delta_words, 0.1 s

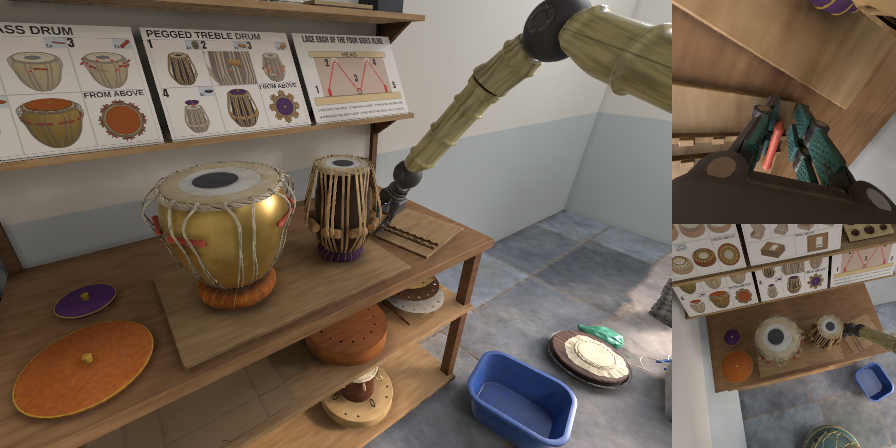R 146 541 1045, -32 90 29, -66 -43 61, 22. Base. Camera 581, 0 46 89, 100 -1 0

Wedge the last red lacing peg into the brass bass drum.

R away 1 close 22 B500500500
